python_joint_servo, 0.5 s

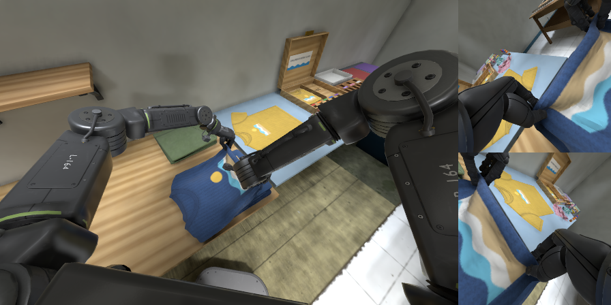R joints 112 4 -135 116 64 -71 146, 454 -44 133, 1 0 -100, 88 -47 1, 2, tips 10 28 104, 18 43 106, 2 42 105, -11 40 103, -23 40 92. L joints 88 29 -110 70 124 -40 -47, 605 82 132, 0 -1 -100, -34 94 -1, 1, tips 18 -29 105, 18 -44 106, 2 -41 105, -11 -38 102, -23 -40 92. Torso joints 765. Base. Head 8 48. Camera 133 12 633, 66 9 -75, 14 -99 0
right.servo_j([1.956, 0.072, -2.353, 2.020, 1.121, -1.241, 2.546])
right.gripper.move(0.002)
right.move_thumb(0.010, 0.028, 0.104)
right.move_index(0.018, 0.043, 0.106)
right.move_middle(0.002, 0.042, 0.105)
right.move_ring(-0.011, 0.040, 0.103)
right.move_little(-0.023, 0.040, 0.092)
left.servo_j([1.538, 0.505, -1.912, 1.220, 2.162, -0.695, -0.814])
left.gripper.move(0.001)
left.move_thumb(0.018, -0.029, 0.105)
left.move_index(0.018, -0.044, 0.106)
left.move_middle(0.002, -0.041, 0.105)
left.move_ring(-0.011, -0.038, 0.102)
left.move_little(-0.023, -0.040, 0.092)
torso.move(0.765)
base.move(0.000, 0.000, 0.000)
head.move(0.137, 0.840)

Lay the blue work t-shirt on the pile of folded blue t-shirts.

right.servo_j([1.776, 0.202, -2.351, 1.927, 0.947, -1.257, 2.455])
right.gripper.move(0.000)
right.move_thumb(0.016, 0.056, 0.092)
right.move_index(0.015, 0.025, 0.097)
right.move_middle(0.004, 0.034, 0.101)
right.move_ring(-0.010, 0.038, 0.102)
left.servo_j([1.410, 0.330, -1.863, 0.935, 2.198, -0.725, -0.932])
left.gripper.move(0.000)
left.move_thumb(0.016, -0.057, 0.092)
left.move_index(0.016, -0.025, 0.098)
left.move_middle(0.004, -0.034, 0.101)
left.move_ring(-0.011, -0.039, 0.102)
torso.move(0.767)
